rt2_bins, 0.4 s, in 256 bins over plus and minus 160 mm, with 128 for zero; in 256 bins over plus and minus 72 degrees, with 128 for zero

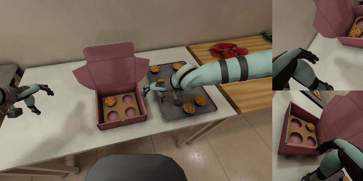R 405 -81 103, 0 0 -100, 49 87 0, 72, tips 13 -3 105, 21 81 106, 5 82 105. L 337 345 175, 0 0 -100, -99 13 0, 70, tips 13 2 104, 18 -80 105, 4 -81 105. Base. Head 0 50. Camera 104 1 571, 59 0 -81, 0 -100 0

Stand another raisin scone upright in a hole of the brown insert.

0 121 52 123 128 128 128 29 128 128 128 128 128 128 128 128 128 128 128 128 128 128 128 33 128 128 128 128 128 128 128 128 128 128 128 128 128 128
